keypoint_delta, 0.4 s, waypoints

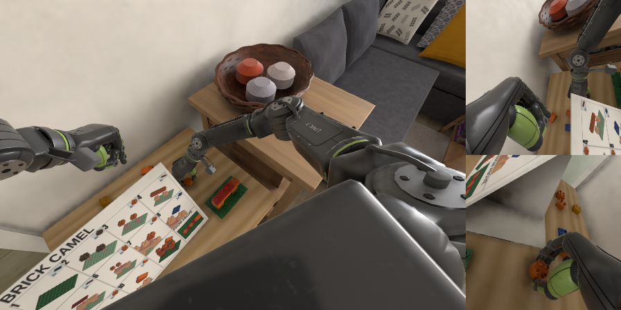R -185 702 313, 1 100 0, -89 1 -45, 25, tips 15 26 124, 24 66 125, 6 65 125, -10 41 65, -22 39 59. L -266 383 225, 1 100 0, -17 0 -99, 0, tips 21 -44 81, 17 -47 124, 6 -44 75, -10 -40 66, -22 -38 60. Base. Head -26 58. Camera 1424, 0 85 53, 100 0 0

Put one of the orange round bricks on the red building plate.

R500474499487500494515500508t501518496i499491498m500493498r500500496l501501496 Lt500500499i499499501m500500500r500500500l500500500 B500500500
